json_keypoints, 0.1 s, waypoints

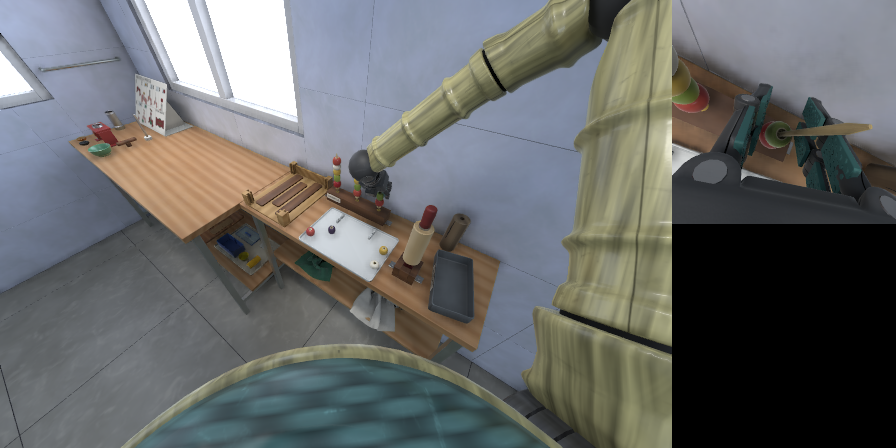R 776 -242 134, 48 -44 -76, -53 -83 15, 37. Head -6 46. Camera 130 -9 642, 69 -7 -72, -10 -99 0
{"arm": {"points": [718.4, -189.4, 225.0, 791.1, -218.5, 129.7, 761.0, -265.9, 138.2]}, "head": [-0.100, 0.800]}

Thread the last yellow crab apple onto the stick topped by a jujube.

{"arm": {"points": [715.1, -184.1, 224.2, 787.1, -214.3, 128.7, 756.3, -261.2, 137.2]}, "head": [-0.090, 0.800]}
